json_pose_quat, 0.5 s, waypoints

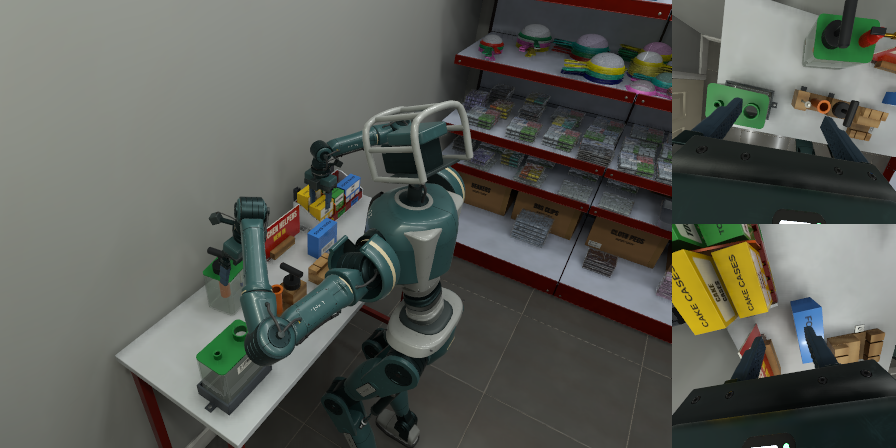R 460 -183 167, 0 0 -100, -100 0 0, 56. L 324 361 323, 26 0 -97, 1 -100 0, 110. Base. Camera -381 1009 1170, 43 -67 -60, -83 -56 3
{"right": {"position": [0.460, -0.183, 0.167], "rotation": [0.003, -0.708, 0.706, 0.001], "gripper": 0.056}, "left": {"position": [0.324, 0.361, 0.323], "rotation": [0.001, -0.992, -0.007, -0.129], "gripper": 0.110}, "base": [0.000, 0.000, 0.000]}

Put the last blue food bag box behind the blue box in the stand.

{"right": {"position": [0.417, -0.126, 0.127], "rotation": [0.005, -0.708, 0.706, 0.005]}}
